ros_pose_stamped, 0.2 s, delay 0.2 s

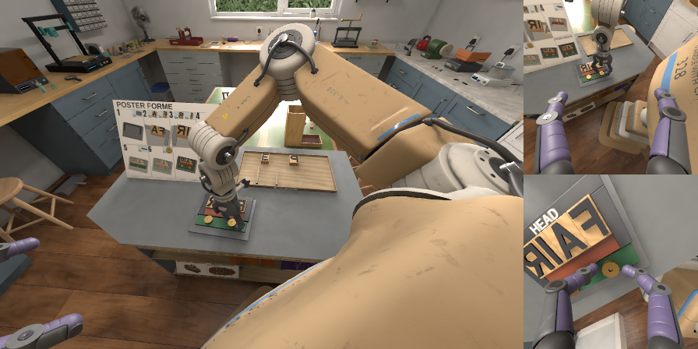R 344 -165 37, 0 0 -100, -100 -9 0, 34, tips 0 -26 146, 0 25 147. L 262 88 346, 12 -77 -63, -95 -28 16, 126, tips 0 75 146, 0 -74 147. Base. Head -42 47. Camera 79 -52 547, 51 -46 -73, -67 -74 0
right_pose: {position: {x: 0.3444, y: -0.1645, z: 0.0369}, orientation: {x: 0.738, y: -0.675, z: 0.001, w: 0.001}}
right_gripper: {position: 0.0342}
right_thumb: {thumb_x: 0.0000, thumb_y: -0.0258, thumb_z: 0.1455}
right_index: {index_x: 0.0000, index_y: 0.0251, index_z: 0.1465}
left_pose: {position: {x: 0.2618, y: 0.0880, z: 0.3460}, orientation: {x: 0.744, y: -0.512, z: 0.297, w: 0.310}}
left_gripper: {position: 0.1261}
left_thumb: {thumb_x: 0.0000, thumb_y: 0.0746, thumb_z: 0.1460}
left_index: {index_x: 0.0000, index_y: -0.0741, index_z: 0.1465}
base: {forward: 0.0000, left: 0.0000, turn_left: 0.000}
head: {pan: -0.733, tilt: 0.816}

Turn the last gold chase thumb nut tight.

right_pose: {position: {x: 0.3447, y: -0.1643, z: 0.0375}, orientation: {x: 0.954, y: -0.299, z: -0.001, w: -0.001}}
right_gripper: {position: 0.0341}
right_thumb: {thumb_x: 0.0000, thumb_y: -0.0250, thumb_z: 0.1455}
right_index: {index_x: 0.0000, index_y: 0.0252, index_z: 0.1465}
left_pose: {position: {x: 0.2620, y: 0.0880, z: 0.3462}, orientation: {x: 0.744, y: -0.512, z: 0.298, w: 0.310}}
base: {forward: 0.0001, left: 0.0001, turn_left: 0.000}
